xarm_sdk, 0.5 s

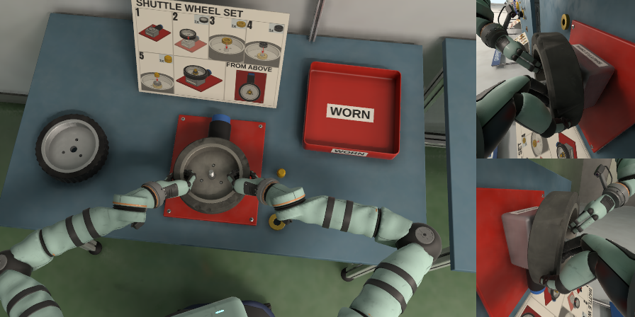R 513 -99 116, 71 -2 -71, 4 100 0, 20, tips 14 23 104, 22 56 105, 7 56 105. L 520 69 114, 70 -3 -71, 4 100 0, 21, tips 13 -20 104, 18 -53 104, 4 -54 104. Base. Camera 140 -60 1324, 32 -2 -95, -7 -100 0
right.set_servo_cartesian([512.8, -98.6, 115.7, 179.7, 45.0, 177.7])
right.set_gripper_position(215)
right.move_thumb(14.0, 22.7, 104.5)
right.move_index(22.3, 55.6, 105.3)
right.move_middle(7.4, 55.8, 105.0)
left.set_servo_cartesian([520.0, 69.5, 114.4, -179.6, 44.8, 178.2])
left.set_gripper_position(219)
left.move_thumb(13.3, -20.4, 104.1)
left.move_index(18.3, -53.3, 104.3)
left.move_middle(3.9, -54.2, 104.1)
base.move(0.0, 0.0, 0.0)

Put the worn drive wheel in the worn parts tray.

right.set_servo_cartesian([511.8, -99.5, 151.5, 179.5, 45.2, 177.4])
right.set_gripper_position(58)
right.move_thumb(18.5, 63.9, 80.8)
right.move_index(16.0, 31.3, 95.2)
right.move_middle(3.6, 34.2, 93.1)
left.set_servo_cartesian([519.8, 68.0, 150.9, -179.7, 44.9, 178.1])
left.set_gripper_position(61)
left.move_thumb(17.9, -62.0, 81.9)
left.move_index(16.4, -27.2, 91.1)
left.move_middle(4.3, -40.2, 98.4)
base.move(-0.1, 0.1, 0.0)
